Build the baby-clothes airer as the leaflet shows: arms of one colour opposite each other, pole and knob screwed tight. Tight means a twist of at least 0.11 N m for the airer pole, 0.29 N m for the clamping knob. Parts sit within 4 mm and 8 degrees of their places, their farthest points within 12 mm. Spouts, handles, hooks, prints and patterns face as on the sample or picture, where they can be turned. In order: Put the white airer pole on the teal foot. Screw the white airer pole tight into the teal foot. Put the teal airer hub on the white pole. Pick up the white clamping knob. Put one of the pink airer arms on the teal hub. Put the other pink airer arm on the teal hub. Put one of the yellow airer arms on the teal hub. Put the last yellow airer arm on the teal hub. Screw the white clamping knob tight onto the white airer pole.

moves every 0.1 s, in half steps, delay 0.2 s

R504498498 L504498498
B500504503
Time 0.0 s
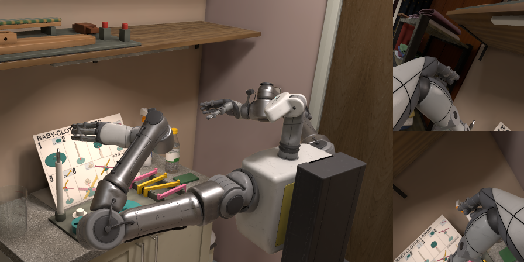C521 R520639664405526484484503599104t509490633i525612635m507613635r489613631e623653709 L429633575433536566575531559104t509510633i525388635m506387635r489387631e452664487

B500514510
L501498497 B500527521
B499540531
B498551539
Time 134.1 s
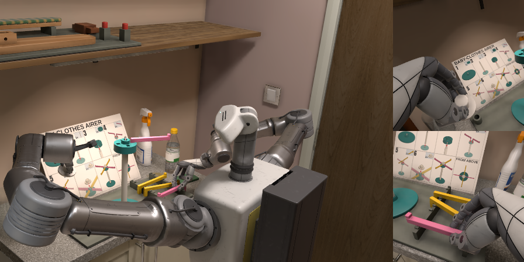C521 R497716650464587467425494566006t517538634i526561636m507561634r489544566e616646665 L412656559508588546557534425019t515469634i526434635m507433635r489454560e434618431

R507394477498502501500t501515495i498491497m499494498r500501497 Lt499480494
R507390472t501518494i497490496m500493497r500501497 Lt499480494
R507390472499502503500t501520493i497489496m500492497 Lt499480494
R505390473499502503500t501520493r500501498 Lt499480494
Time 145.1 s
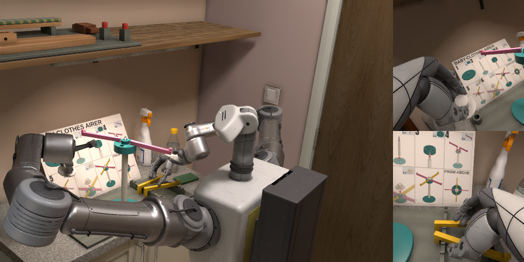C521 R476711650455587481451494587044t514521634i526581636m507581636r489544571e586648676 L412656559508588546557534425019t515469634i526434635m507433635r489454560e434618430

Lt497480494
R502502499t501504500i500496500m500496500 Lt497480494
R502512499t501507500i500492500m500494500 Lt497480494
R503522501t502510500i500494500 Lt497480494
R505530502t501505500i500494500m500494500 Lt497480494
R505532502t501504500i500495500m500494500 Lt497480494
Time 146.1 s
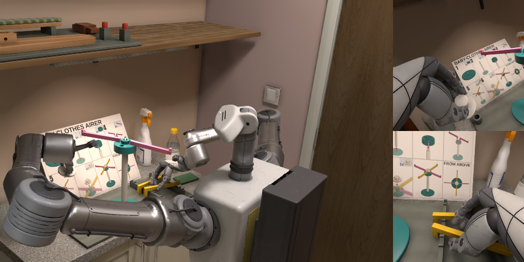C521 R476719651455587481451494587021t516532633i526569635m507570635r489544571e586652677 L412656559508588546557534425019t515469634i526434635m507433635r489454560e434618430

Rt499497501i500502500m500501501 Lt497480494
Lt497480494
Rt500499501i501499501m500498501 Lt497480494
Rt500503500m500495500 Lt497480494
Rt501504500i500496500 Lt497480494
Rt501504500i500495500m500495500 Lt497480494
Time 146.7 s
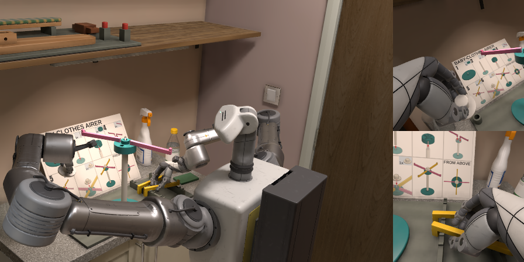C521 R476719651455587481451494587020t516533634i525569635m507569635r489543571e586652677 L412656559508588546557534425019t515469634i526434635m507433635r489454560e434618430

Rt501503500i500495500m500495500 Lt497480494
Rt500503500i500495500m500495500 Lt497480494
Rt500499500i500494500m500497500 Lt497480494
Rt500502499i499498499m500498499 Lt497480494
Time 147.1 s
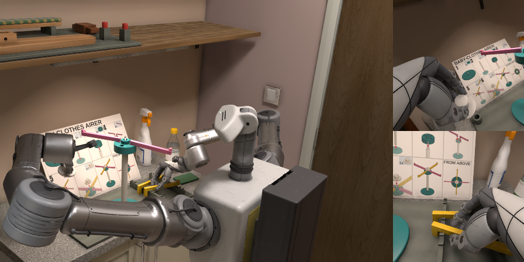C521 R476719651455587481451494587010t516537634i526563636m507562636r489543571e586652677 L412656559508588546557534425019t515469634i526434635m507433635r489454560e434618430

Rt501511497i499495498m500495497r500501498 Lt497480494
Rt502519493i498493496m499492495r500500497 Lt497480494
R502492499t502522492i498491496m499491495 Lt497480494
R502476499t502521492i498490496m499490495r500500497 Lt497480494
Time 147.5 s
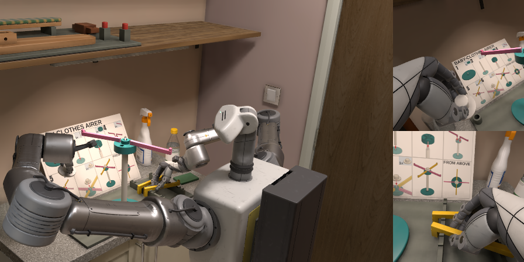C521 R476719651455587481451494587007t516537634i526561635m507560635r489543570e586652677 L412656559508588546557534425019t515469634i526434635m507433635r489454560e434618430

R502454499t502519493r500500497 Lt497480494
R499432498500494500500t502519493r500500497 Lt497480494
R494414496501486497500t502520493r500501497e514452491 Lt496480494
R488400493503476496500t502520493m499490496r500501497e514446489 Lt496480494
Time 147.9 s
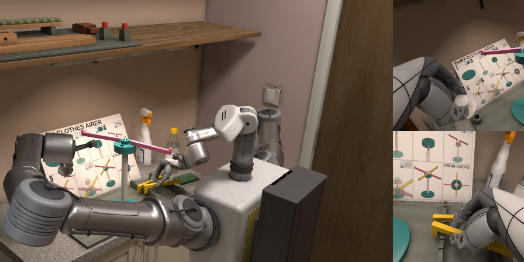C521 R476715651455587481451494587006t517539634i526561635m507560635r489543567e587650676 L412656559508588546557534425019t515469634i526434635m507433635r489454560e434618430

R485394492503468496500t502520493r500501497 Lt496480494
R482392491503462496500t501520493r500501497 Lt496480494
R483392493503462496500t501520493 Lt496480494
R480392492503462496500t501520493r500501498 Lt496480494
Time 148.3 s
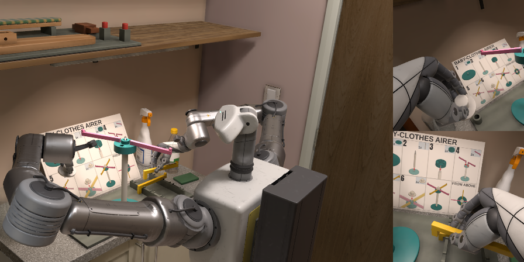C521 R474696649460589476439494579006t517539634i526561635m506560635r489544563e590640674 L412656559508588546557534425019t515469634i526434635m507433635r489454560e434618430

R480394490504462498500t501520493r500502499 Lt496480494
R479394488504464498500t501520493 Lt496480494
R474396484502466499500t501520493 Lt496480494
R466400476500470500500t501520493e444488507 Lt496480494
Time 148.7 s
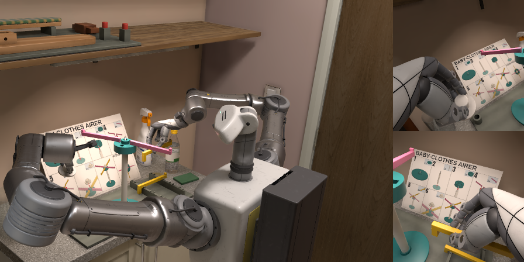C521 R470674648470590469420494560006t517538634i526561635m506560635r489546560e589635673 L412656559508588546557534425019t515469634i526434635m507433635r489454560e434618430

R458406469499474503500t501520493e432486506 Lt496480494
R451410464497478504500t501520493e424482504 Lt496480494
R450426462496482502500t501520493 Lt496480494
R458456460498488501500t501520493 Lt496480494
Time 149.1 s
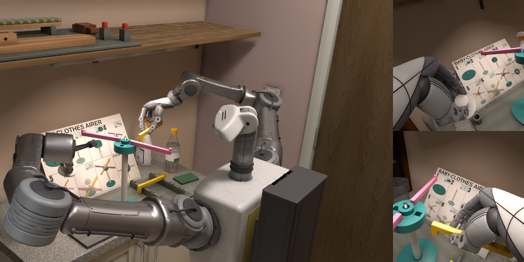C521 R464654643478591464409494541006t517539634i526561635m506560635r489547560e579632674 L412656559508588546557534425019t515469634i526434635m507433635r489454560e434618430

R473488467t501520493 Lt496480494
R489512481t501520493 Lt496480494
R499520494t501520493 Lt496480494
R503514501t501520493 Lt496480494
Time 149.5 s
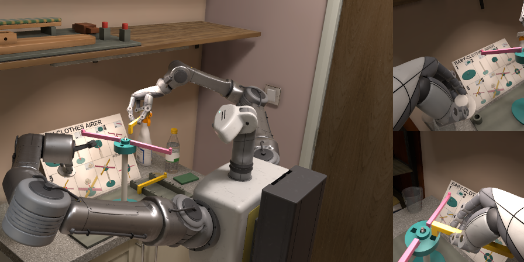C521 R455644636481590461406494532006t517539634i526561635m506560635r489547560e566630674 L412656559508588546557534425019t515469634i526434635m507433635r489454560e434618430

Rt501520493 Lt496480494
Rt501520493 Lt496480494
Rt501520493 Lt496480494
R504500498500498500500t500520493 Lt496480494
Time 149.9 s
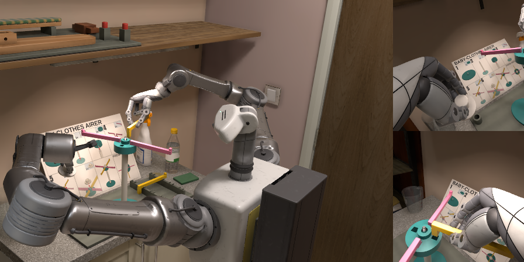C521 R454647635481590461406494533006t517539634i526561635m506560635r489547560e566631674 L412656559508588546557534425019t515469634i526434635m507433635r489454560e434618430

R502506499504496498500t500520493 Lt496480494
R502508499505496497500t500520493 Lt496480494
R502510499t500520492 Lt496480494
R502510499t500520492 Lt496480494
R502512499t500520492 Lt496480494
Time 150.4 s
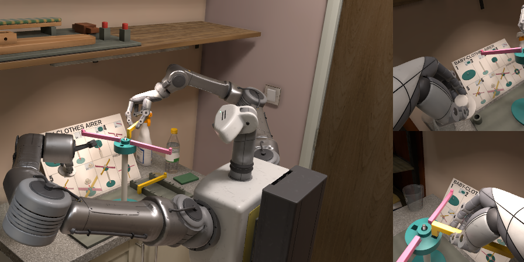C521 R454648635482591462405494531006t517539634i526561635m506560635r489547560e565631674 L412656559508588546557534425019t515469634i526434635m507433635r489454560e434618430

R502512499t500520493m500490495 Lt496480494
R504512498t500519493 Lt496480494
R501510497t500519493 Lt496480494
Rt500520493 Lt496480494
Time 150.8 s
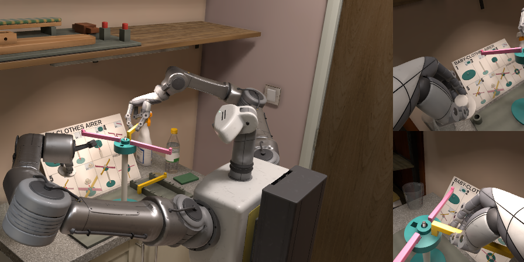C521 R454651635483591462405494530006t517539634i526561635m507560636r489547560e566632675 L412656559508588546557534425019t515469634i526434635m507433635r489454560e434618430

Rt500520493 Lt496480494
Rt500520493i498491497 Lt496480494
Rt500520492 Lt496480494
R504502498t500520492 Lt496480494
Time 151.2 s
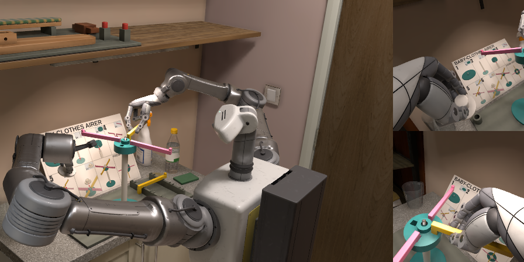C521 R454652635483591463405494531006t517538634i526561635m508560635r489547560e566632675 L412656559508588546557534425019t515469634i526434635m507433635r489454560e434618430

R504508498501502502500t500520493 Lt496480494
R504516500499502503500t500519493 Lt496480494
R505520502496502502500t500519493 Lt496480494
R504516503494500501500t500520493 Lt496480494
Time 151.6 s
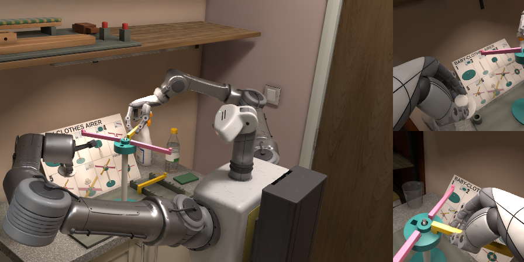C521 R454653635482591463405494531006t517539634i526561635m508560636r489547560e566633675 L412656559508588546557534425019t515469634i526434635m507433635r489454560e434618430

R503508501t500520493 Lt495480494
Rt500520493 Lt495480494
Rt500520493 Lt495480494
Rt500520493 Lt495480494
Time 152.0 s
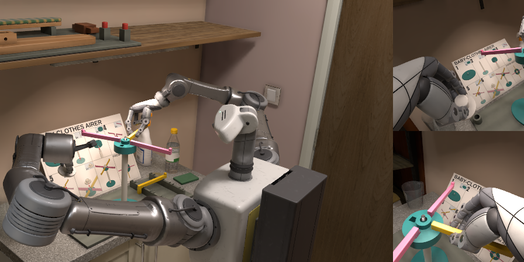C521 R454656635481590460405494532006t517539634i526561635m508560636r489547560e567635675 L412656559508588546557534425019t515469634i526434635m507433635r489454560e434618430

R502498499t500511496i499495498m499494497 Lt495480494
R498498501500496500500t500501500i500499500m500499500 Lt495480494
R496498500500490500500t500499500i500501500m500501500 Lt495480494
R492500502500486500500 Lt495480494
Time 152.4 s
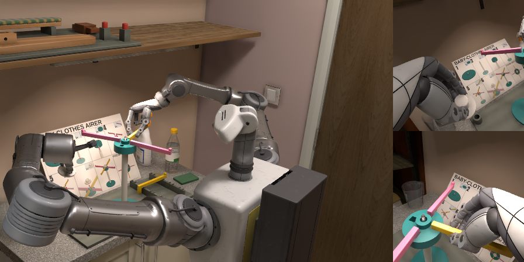C521 R454656635482590460405494531007t516538634i526562635m507561636r489547560e567635675 L412656559508588546557534425019t515469634i526434635m507433635r489454560e434618430

R488500503501480502500t500500499i500501500m500501500 Lt495480494
R486498503501476502500i500501500m500501500e472518502 Lt495480494
R484496503502478508500t499496500i500505500m500505500 Lt495480494
R486492507504488522500t499492500i500508500m500509499r500498505 Lt495480494
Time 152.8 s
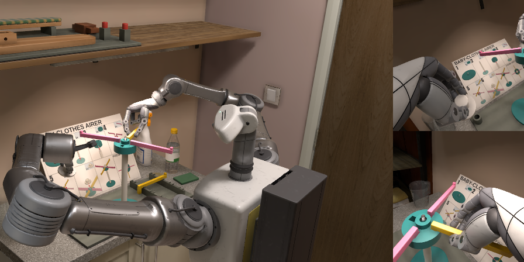C521 R452656635486590458402494520010t516536634i526563636m508562636r489547560e564638676 L412656559508588546557534425019t515469634i526434635m507433635r489454560e434618430

R488492508506496535500t498489500i500511500m500511499r500497507 Lt495480494
R488492508505500542500t498489500i500511500m499512500r500497507 Lt495480494
R483492506505500542500t498490500i500510500m499510500r500499506 Lt495480494
R474494506505502542500t499494500 Lt495480494
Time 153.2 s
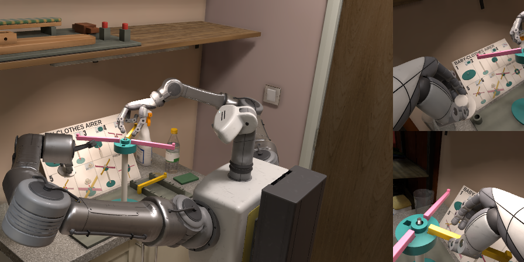C521 R448655637474588460403477512028t515527634i526572635m508572635r489544566e564642677 L412656559508588546557534425019t515469634i526434635m507433635r489454560e434618430

R465496501503504534500r500500503 Lt495480494
R458498496501510520500 Lt495480494
R453498490501514506500 Lt495480494
R454498482500516500500 Lt495480494
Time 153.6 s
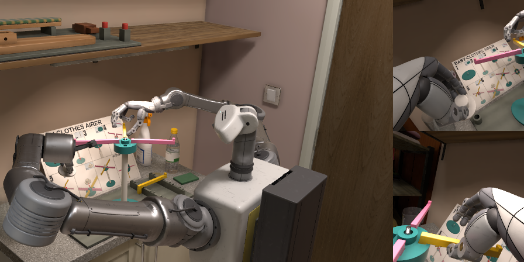C521 R439654638451579463413452513044t514520634i526580635m507580635r489544571e566649678 L412656559508588546557534425019t515469634i526434635m507433635r489454560e434618430

R457498476500518500500e455458490 Lt495480494
R461498470500518500500t500501500e455458489 Lt495480494
R467498465500518500500e454462487 Lt495480494i499510497
R472498460502518499500 Lt495480494
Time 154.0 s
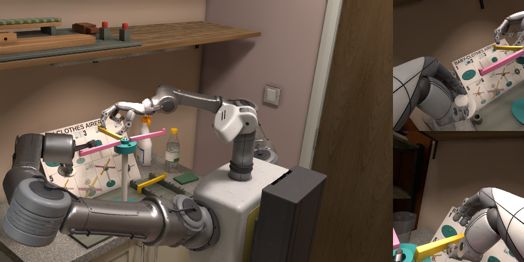C521 R431654635447579468415452522044t514520634i526580635m507580635r489544571e560643677 L412656559508588546557534425019t515469634i526434635m507433635r489454560e434618430

R476496456502518499500 Lt495480494
R484496452500518500500 Lt495481493
R490498452500518500500 Lt495481493
R499498452500518500500 Lt495481493
